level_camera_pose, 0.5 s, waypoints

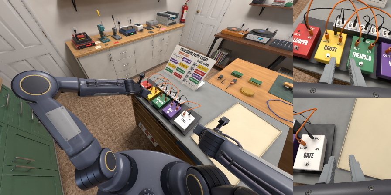R 310 511 197, 43 77 48, 75 -1 -66, 25. L 7 509 484, 45 71 55, 77 0 -64, 25. Base. Camera 687, 0 77 64, 100 0 0
R577628299543577548575499434025 L502627371545571555577500436025 B500500500

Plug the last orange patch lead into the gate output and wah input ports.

done
